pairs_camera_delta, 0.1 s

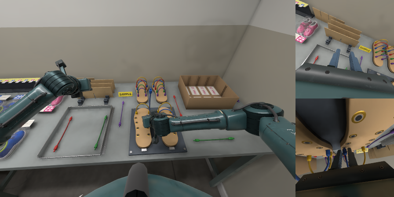R 14 98 629, -18 -1 98, -97 16 -18, 18. L -306 -49 552, -18 -2 98, 97 -17 17, 30. Base. Camera 540, 0 -75 -66

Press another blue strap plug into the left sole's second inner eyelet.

R: position x=+0 y=-7 z=-4 | L: position x=+0 y=+0 z=+0 | base forward=+0 left=+0 turn_left=+0.0
